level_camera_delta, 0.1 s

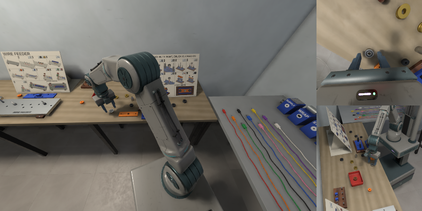R -317 518 460, 0 100 0, 72 0 69, 49. Camera 556, 0 73 68, 100 0 0

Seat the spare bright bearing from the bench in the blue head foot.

R501511500500500500494
